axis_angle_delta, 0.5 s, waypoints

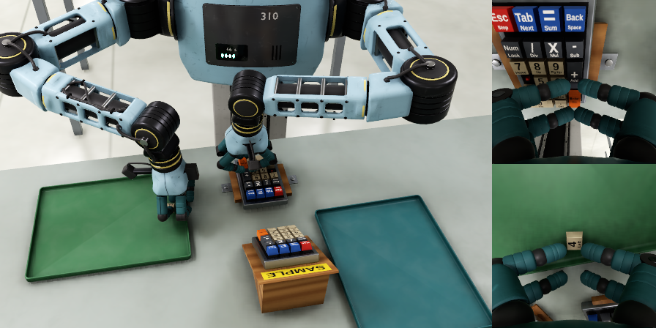R 384 -139 8, 0 12 -99, -100 6 0, 13, tips 19 -15 109, 19 15 109, -19 15 109, -19 -15 109. L 284 -11 34, -17 -3 -98, 17 -99 0, 6, tips 19 11 109, 19 -11 109, -19 -7 109, -19 7 109. Base. Camera 1044 -3 781, -72 -1 -70, -1 100 0

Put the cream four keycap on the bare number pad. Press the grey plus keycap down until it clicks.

right position: 0.0 0.0 -0.2; rotation: 0.81 -0.57 -0.12 0.1; gripper: 0.2; thumb: 0.0 0.4 -0.2; index: 0.0 -0.6 -0.3; middle: 0.0 -0.6 -0.3; ring: 0.0 0.6 -0.2
left position: 0.1 0.0 -1.2; gripper: 0.0; thumb: 0.0 -0.6 0.0; index: 0.0 0.7 0.0; middle: 0.0 0.3 0.1; ring: 0.0 -0.4 0.0
base: 0.0 0.0 0.0
